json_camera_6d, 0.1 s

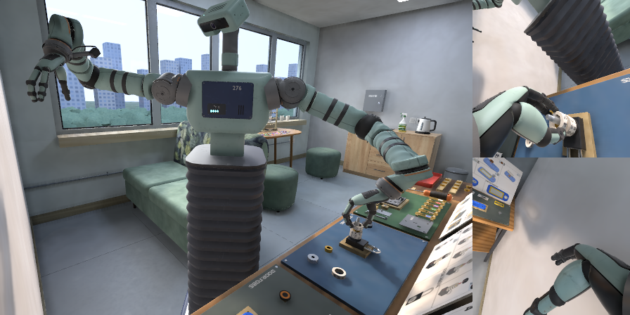R -471 -156 626, -3 97 25, -3 25 -97, 81, tips 13 -10 103, 18 89 104, 3 90 105. L 349 189 693, -4 97 25, 98 8 -19, 25, tips 13 -21 104, 20 -58 105, 4 -58 105. Base. Camera 421, 4 -97 -25
{"right": {"position": [-0.471, -0.156, 0.626], "rotation": [0.999, 0.039, -0.020, -0.029, 0.248, -0.968], "gripper": 0.081, "thumb": [0.013, -0.010, 0.103], "index": [0.018, 0.089, 0.104], "middle": [0.003, 0.090, 0.105]}, "left": {"position": [0.349, 0.189, 0.693], "rotation": [0.202, -0.237, 0.950, 0.979, 0.084, -0.188], "gripper": 0.025, "thumb": [0.013, -0.021, 0.104], "index": [0.020, -0.058, 0.105], "middle": [0.004, -0.058, 0.105]}, "base": [0.000, 0.000, 0.000]}

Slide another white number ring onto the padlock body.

{"right": {"position": [-0.471, -0.156, 0.626], "rotation": [0.999, 0.038, -0.020, -0.029, 0.248, -0.968], "gripper": 0.081, "thumb": [0.013, -0.010, 0.103], "index": [0.018, 0.089, 0.104], "middle": [0.003, 0.090, 0.105]}, "left": {"position": [0.349, 0.196, 0.695], "rotation": [0.203, -0.236, 0.950, 0.979, 0.082, -0.189], "gripper": 0.010, "thumb": [0.014, -0.036, 0.100], "index": [0.019, -0.050, 0.103], "middle": [0.005, -0.052, 0.102]}, "base": [0.000, 0.000, 0.000]}
